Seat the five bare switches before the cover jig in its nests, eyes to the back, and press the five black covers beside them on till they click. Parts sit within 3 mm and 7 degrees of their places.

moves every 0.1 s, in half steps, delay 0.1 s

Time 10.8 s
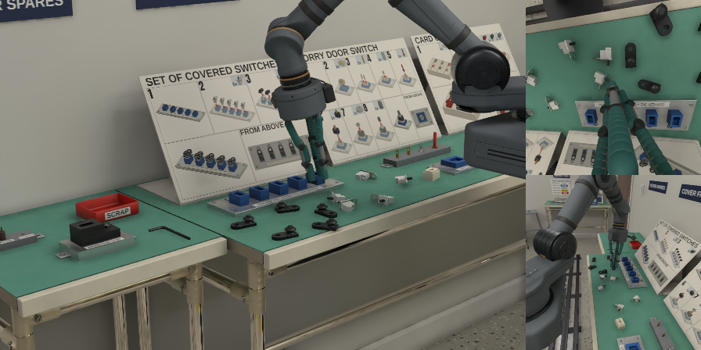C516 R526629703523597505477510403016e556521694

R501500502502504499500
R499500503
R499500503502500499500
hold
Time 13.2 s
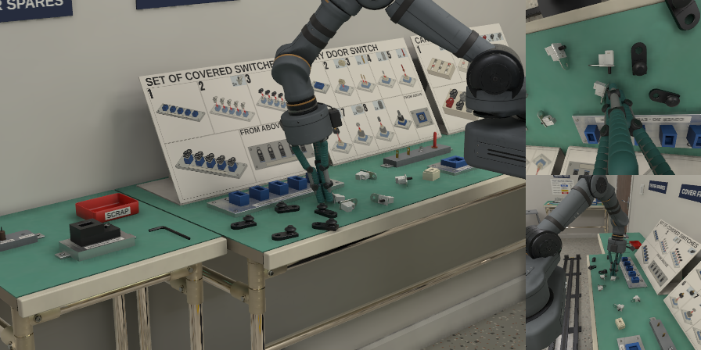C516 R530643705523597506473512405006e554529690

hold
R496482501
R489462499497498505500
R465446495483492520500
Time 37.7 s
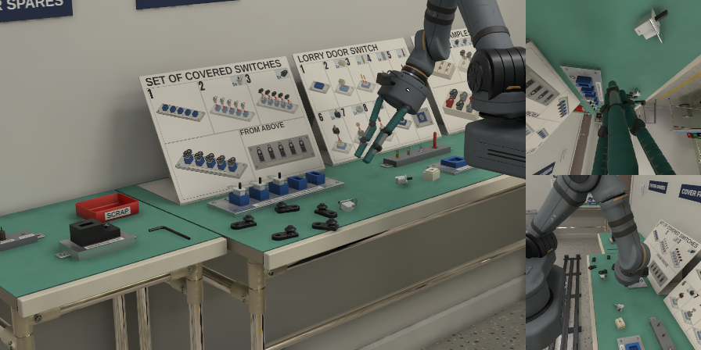C516 R558628732448582474585552493016e603518719

R580506521557432488500
R578506521554432485500e512468465
R575506518547432483500
R567506519540436481500
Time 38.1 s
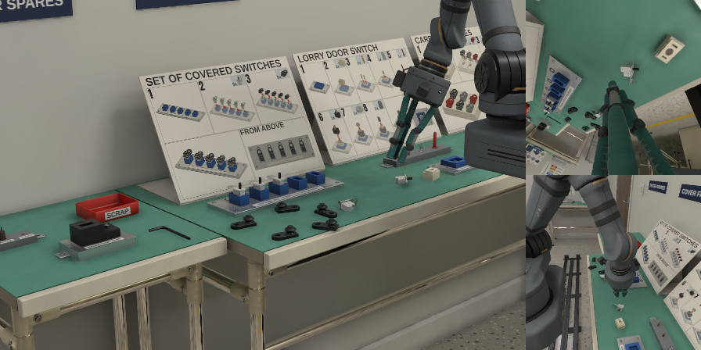C516 R578629737465594493573532561016e609511708

R553502515529454485500e505486482
R537500509515476489500
R519502507506490494500
hold
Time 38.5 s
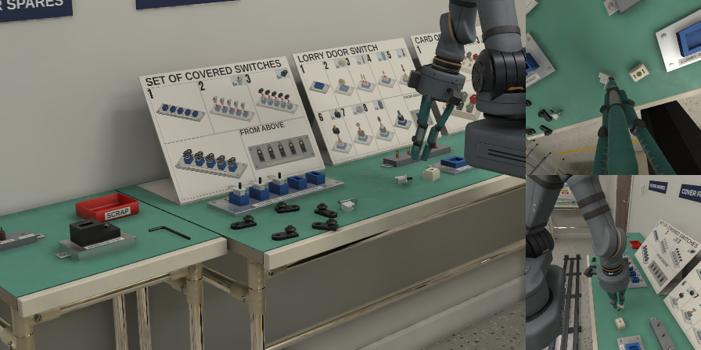C516 R587629739475597501554513583016e610509705

hold
hold
hold
hold
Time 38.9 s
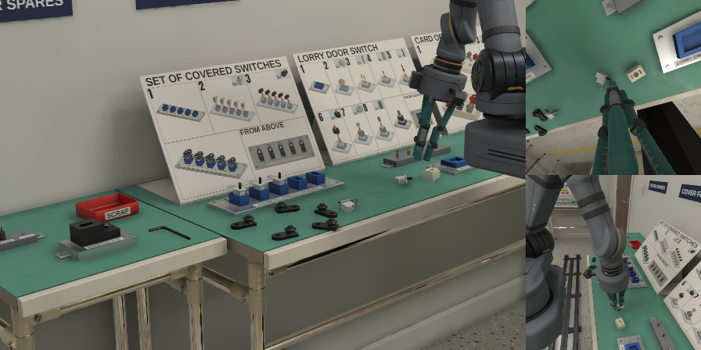C516 R588629739476597502554512584016e610509705

R496518501
R492536501
R490544501
R490542501
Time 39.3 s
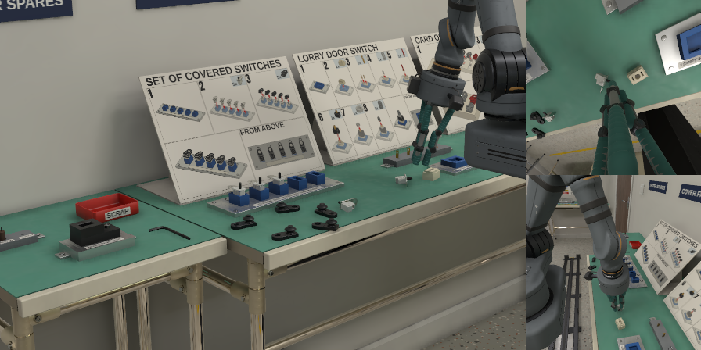C516 R587635740476597501554512584016e609512710

R491536499
R494526500e493518519
R496516501
R496508501
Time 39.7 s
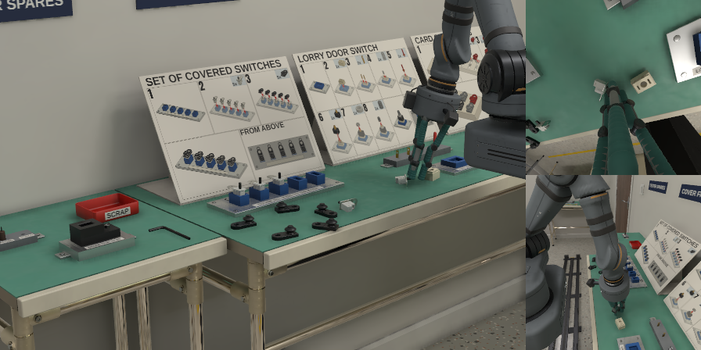C516 R585642740476597501554512583016e607517714

hold
hold
R500500500500500500484
hold
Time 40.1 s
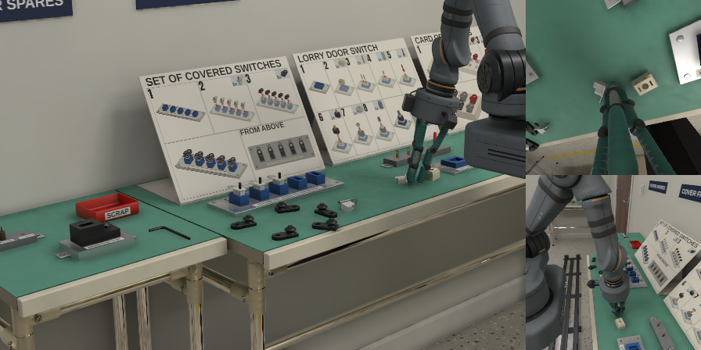C516 R585642740476597502554512584016e607517714

hold
hold
hold
hold
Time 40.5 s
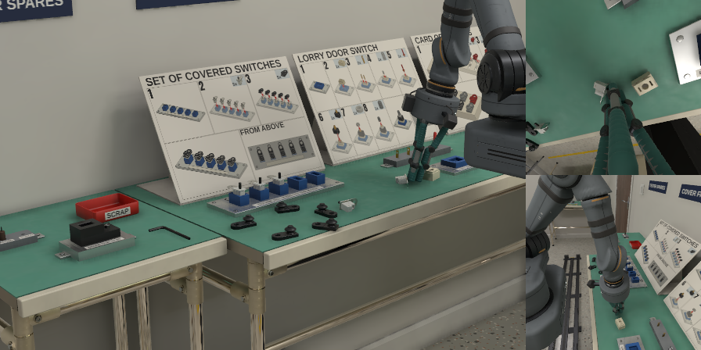C516 R585642740476597502554512584007e607517714

hold
hold
hold
hold
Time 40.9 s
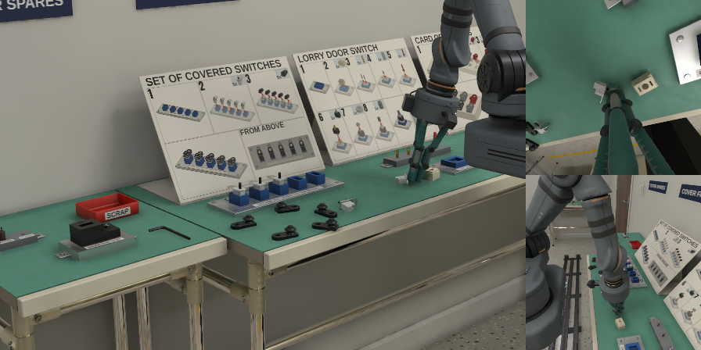C516 R585642740476597502554512584006e607517714

R497490499
R495476497498504501500
R480462496490518503500
R462456491480534509500
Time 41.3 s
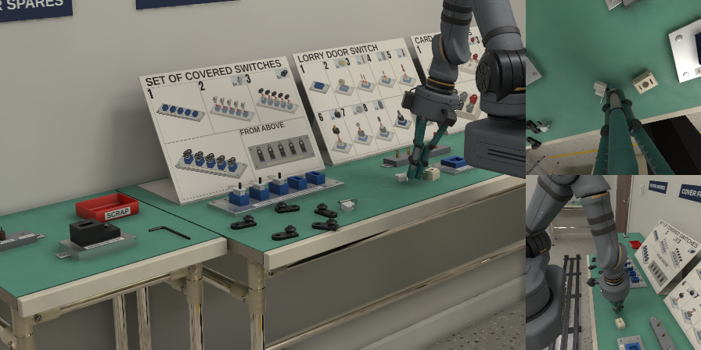C516 R584640740476597502555512583006e607515713

R440458490468552512500
R426464486456566514500
R417470484449572512500
R415476483447574511500
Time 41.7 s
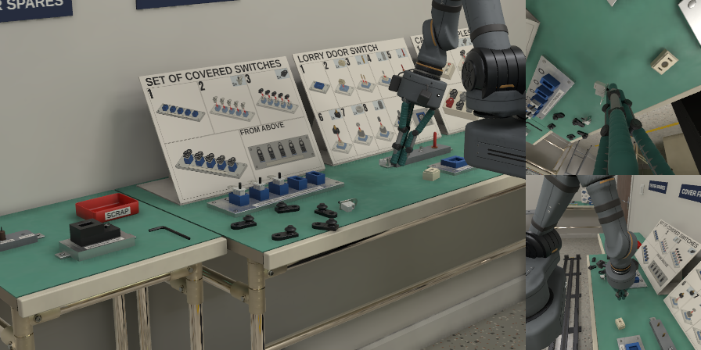C516 R572631737468594491579532553006e602510714

R413478484446572507500
R413480484442570504500
R413484484439568499500
R413486484436566497500
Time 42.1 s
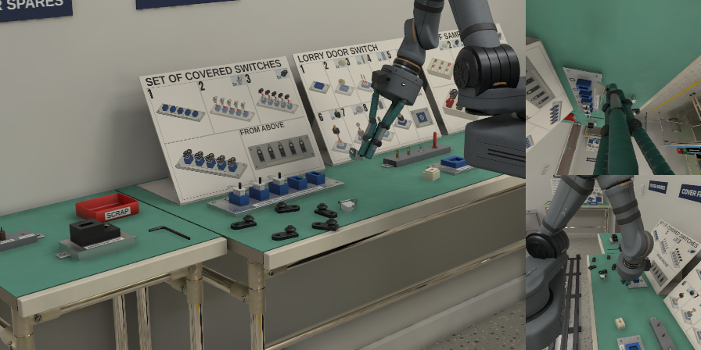C516 R554626734455586475589543489006e596512722

R415486483435564494500
R415488483434562490500
R417492484432558486500
R420494486430556485500
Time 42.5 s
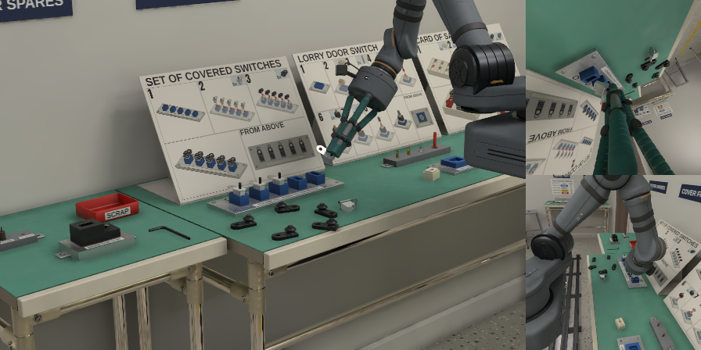C516 R533623729444571458569513428006e585520734

R429498487429550483500
R438504488436542483500
R456510493454530487500
R475512495474518491500
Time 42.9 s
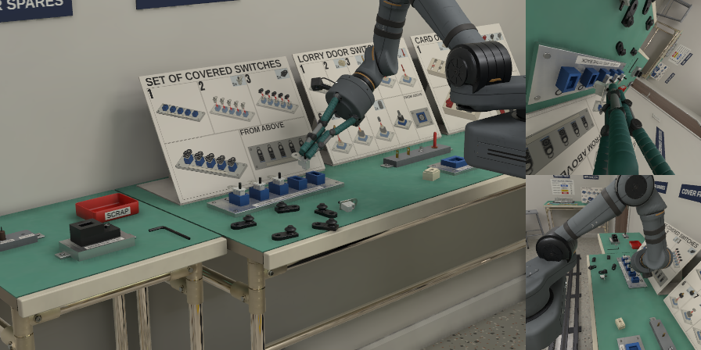C516 R520623727437557448543469415006e579528742

R489510497489508497500
R496508499
R498506501
R500504500
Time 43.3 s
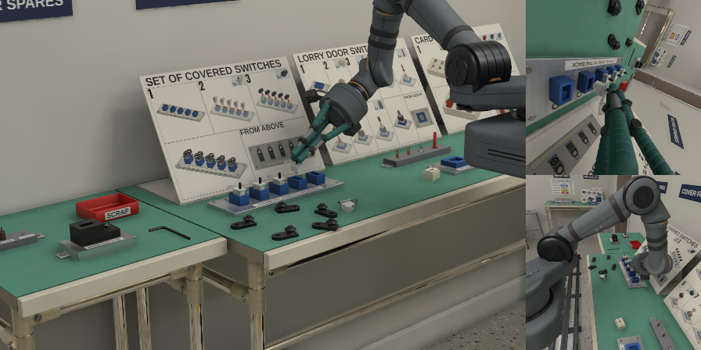C516 R516625726434553446535458416006e576532745

hold
hold
hold
R501504502499502498500
R503508501499506496500
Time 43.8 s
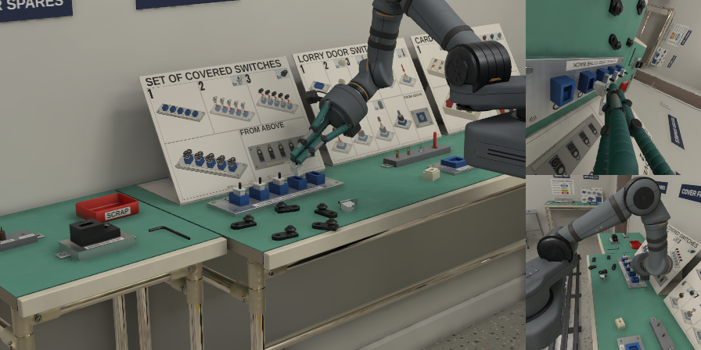C516 R516626726434553447534458416006e576532745

R503508501
R500506500
R498508501
R497508499498500501500
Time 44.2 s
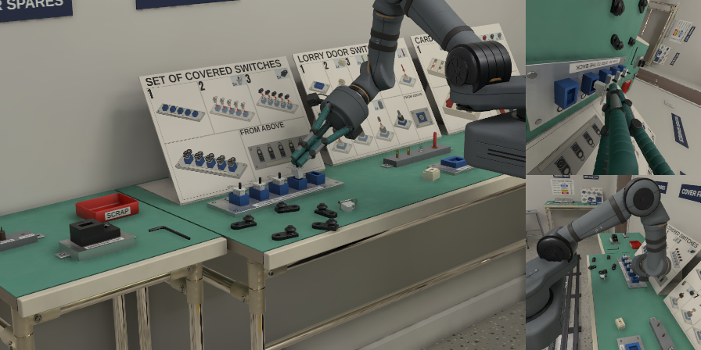C516 R517628727434554448532457416006e576533745

R500508500496500506500
R503506503492500509500
R505506503491500511500
R505508503491500511500
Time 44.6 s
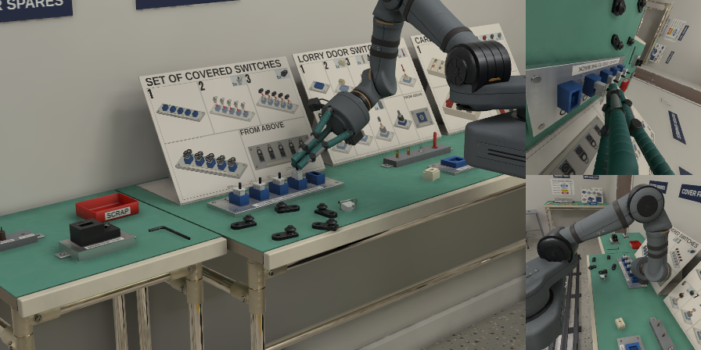C516 R517629727432548445534455417006e576537748

R505508503491500511500
R503508503492500509500
R503508503494500508510e506532513
hold
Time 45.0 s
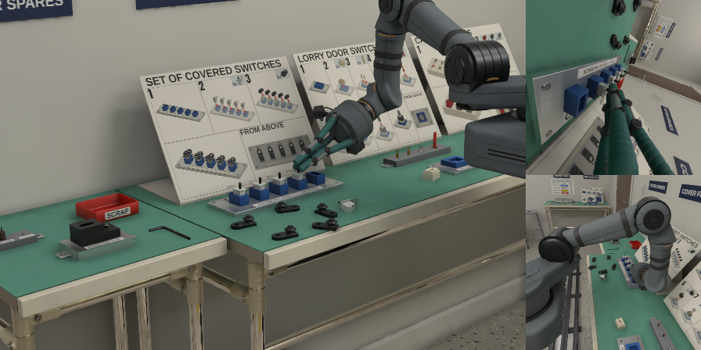C516 R518631728428539443538453420006e578546755

R502502499498500501500
hold
hold
hold
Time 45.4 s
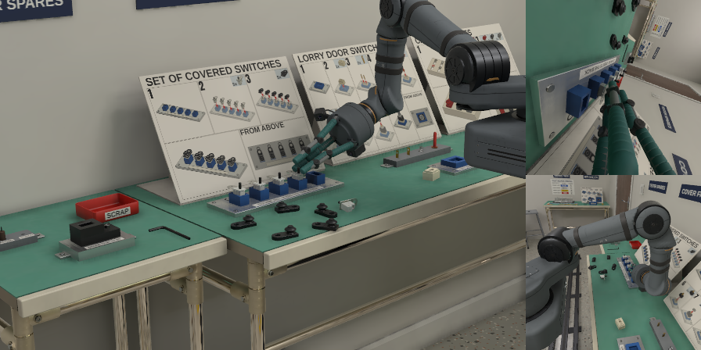C516 R518631728428538442538452421016e578546755

R506492500507498502500
R513484502514492506500
R516482497534480514500
R514486491553468523500
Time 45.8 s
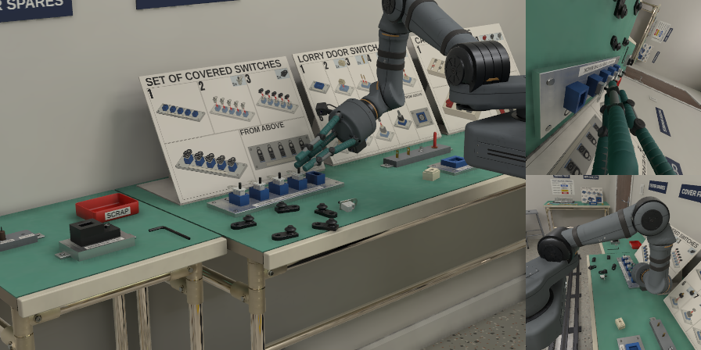C516 R520629728430542442546466418016e579542753

R512492486562460529500
R512494486564456530500
R512496486562452530500
R512498484562448529500
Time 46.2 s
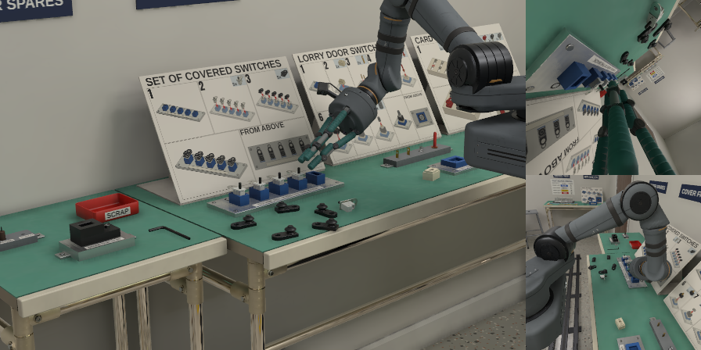C516 R523627724438555444574516434016e580533743

R510500484559446527500
R510500484557444528500
R511500482555442527500
R511500482552440525500
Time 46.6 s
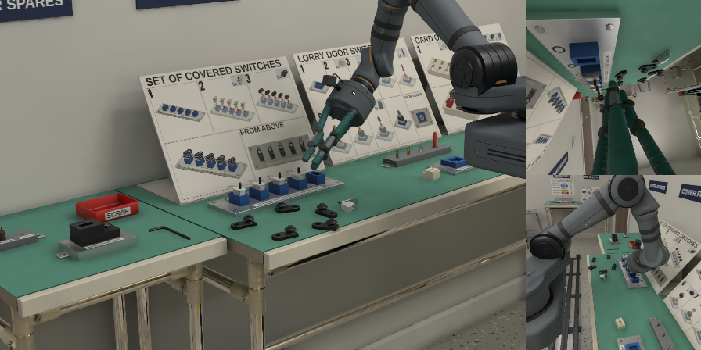C516 R525627721447566447584549477016e579528735

R509500482548438527500
R509502482546436525500
R509502482545432523500
R509502482543430522500
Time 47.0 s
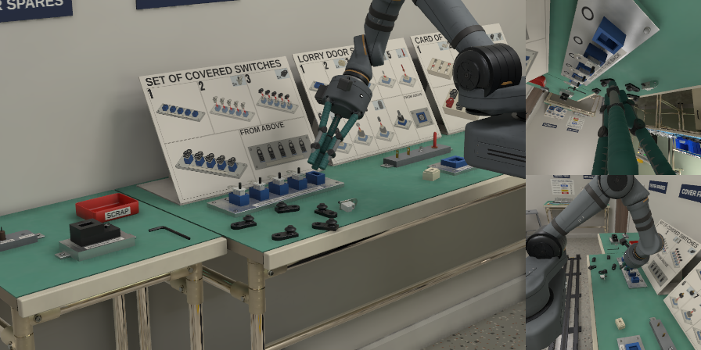C516 R527627718458576450569562537016e578523726

R509502482540430521500e494492456
R509502482538428519500
R510502480535426518500
R508504480533426519500
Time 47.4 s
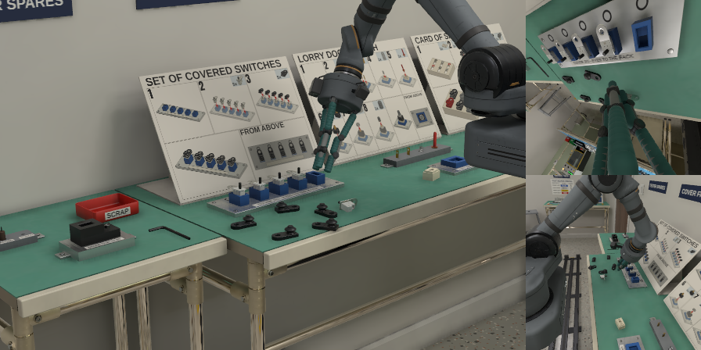C516 R529627713472585456526551582016e577521717

R507502483531424517500
R509502482528422514500
R507502483525420511500
R505502484520420510500
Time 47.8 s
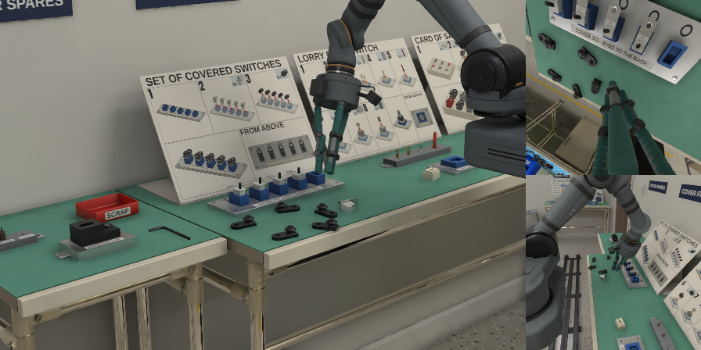C516 R531628710485592463467531589016e574519709

R507504483518420511500
R510504484516418510500
R508502485513418506500
R506502486510418505500
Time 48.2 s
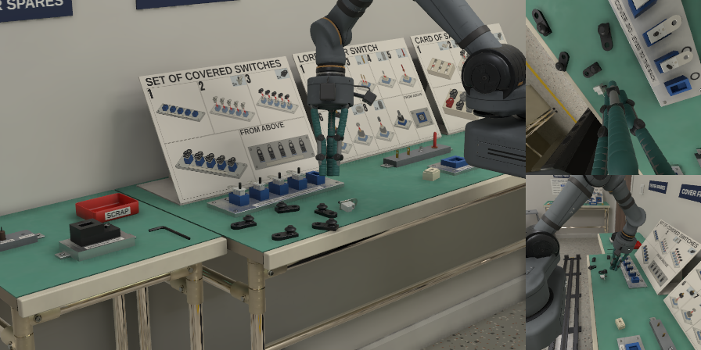C516 R533629706499596471418516555016e571518704

R508504485508420504500e483508474
R508502485505426503500
R506500487504446501500
R506500492502468499500
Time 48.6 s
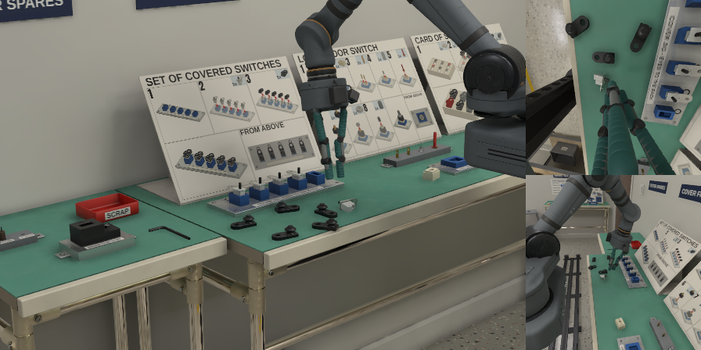C516 R534629703511597478401512502016e567519698

R503500495500486500500
hold
hold
R503520497
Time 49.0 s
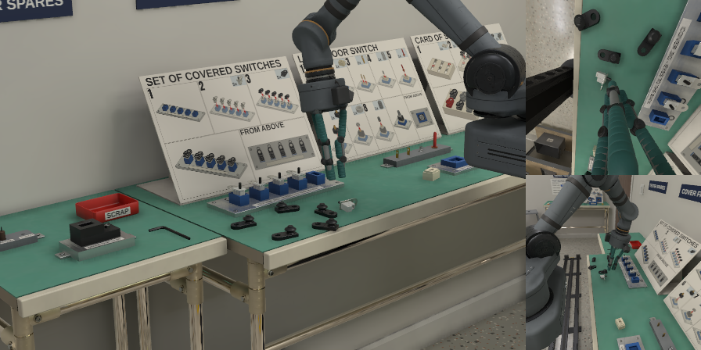C516 R535629702513597480401512492016e566519697

R504538492
R505546490
R504544492
R504536492500500500500
